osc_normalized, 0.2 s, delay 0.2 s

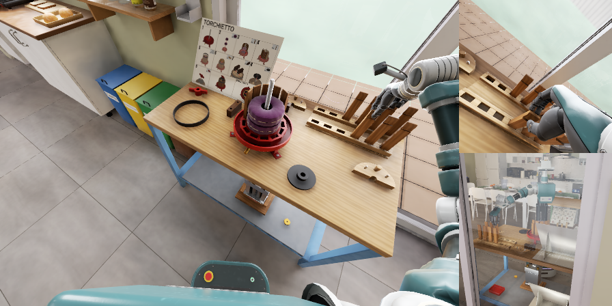R 629 -482 155, 0 1 -100, 87 -50 0, 17, tips 15 30 124, 24 62 125, 6 62 125, -10 40 66, -21 39 59. Base. Camera 126 -1 573, 58 4 -81, 6 -100 0

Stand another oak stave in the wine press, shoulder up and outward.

[-0.004, -0.002, -0.005, 0.000, 0.000, 0.000, 0.89, -0.005, 0.016, 0.000, 0.000, -0.021, 0.001, 0.000, -0.016, 0.000, 0.000, 0.000, 0.000, 0.000, 0.000, 0.000, 0.000, 0.000, 0.000]
